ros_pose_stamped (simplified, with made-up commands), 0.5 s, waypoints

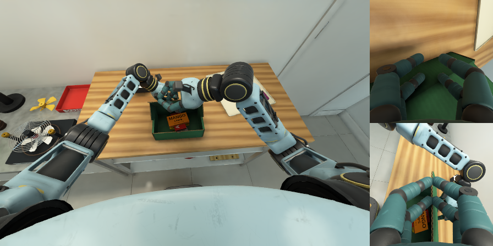R 399 30 279, 29 79 -54, 89 -1 46, 0, tips 19 -5 130, 19 8 131, -19 7 130, -19 -5 130. L 556 12 74, -4 -59 -81, -8 -80 59, 22, tips 19 19 131, 19 -19 131, -19 -19 131, -19 19 131. Base. Head -5 60. Camera 117 -6 617, 49 -5 -87, -9 -100 0
right_pose: {position: {x: 0.3986, y: 0.0301, z: 0.2790}, orientation: {x: -0.546, y: -0.688, z: -0.454, w: 0.148}}
right_gripper: {position: 0.0000}
right_thumb: {thumb_x: 0.0186, thumb_y: -0.0048, thumb_z: 0.1303}
right_index: {index_x: 0.0186, index_y: 0.0081, index_z: 0.1305}
right_middle: {middle_x: -0.0186, middle_y: 0.0069, middle_z: 0.1296}
right_ring: {ring_x: -0.0186, ring_y: -0.0049, ring_z: 0.1302}
left_pose: {position: {x: 0.5557, y: 0.0117, z: 0.0741}, orientation: {x: 0.950, y: -0.043, z: -0.005, w: 0.310}}
left_gripper: {position: 0.0219}
left_thumb: {thumb_x: 0.0186, thumb_y: 0.0187, thumb_z: 0.1309}
left_index: {index_x: 0.0186, index_y: -0.0194, index_z: 0.1314}
left_middle: {middle_x: -0.0186, middle_y: -0.0188, middle_z: 0.1309}
left_ring: {ring_x: -0.0186, ring_y: 0.0189, ring_z: 0.1309}
base: {forward: 0.0000, left: 0.0000, turn_left: 0.000}
head: {pan: -0.091, tilt: 1.053}

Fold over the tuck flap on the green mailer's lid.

right_pose: {position: {x: 0.3768, y: 0.0306, z: 0.2383}, orientation: {x: -0.527, y: -0.695, z: -0.474, w: 0.117}}
right_thumb: {thumb_x: 0.0185, thumb_y: -0.0023, thumb_z: 0.1291}
right_index: {index_x: 0.0186, index_y: 0.0049, index_z: 0.1294}
right_middle: {middle_x: -0.0186, middle_y: 0.0050, middle_z: 0.1288}
right_ring: {ring_x: -0.0186, ring_y: -0.0020, ring_z: 0.1286}
left_pose: {position: {x: 0.5572, y: 0.0114, z: 0.0732}, orientation: {x: 0.950, y: -0.042, z: -0.005, w: 0.310}}
left_gripper: {position: 0.0221}
left_thumb: {thumb_x: 0.0186, thumb_y: 0.0182, thumb_z: 0.1310}
left_index: {index_x: 0.0186, index_y: -0.0195, index_z: 0.1315}
left_middle: {middle_x: -0.0186, middle_y: -0.0190, middle_z: 0.1303}
left_ring: {ring_x: -0.0186, ring_y: 0.0183, ring_z: 0.1310}
base: {forward: 0.0002, left: -0.0001, turn_left: 0.000}
